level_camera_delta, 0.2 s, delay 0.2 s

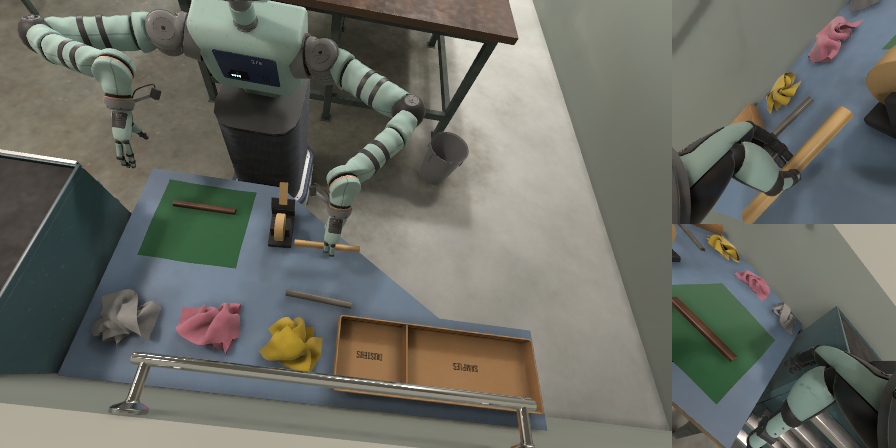R -469 728 549, 0 100 0, -12 0 -99, 81, tips 13 -10 103, 18 89 104, 3 90 105. L 72 809 325, 0 100 0, 9 0 100, 13, tips 14 -29 103, 17 -54 104, 3 -54 105. Base. Camera 875, 10 90 43, 99 -11 0

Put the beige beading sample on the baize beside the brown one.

R500500500t500500500i500500500m500500500 L454439482507500500487t501488496i501508498m500503499
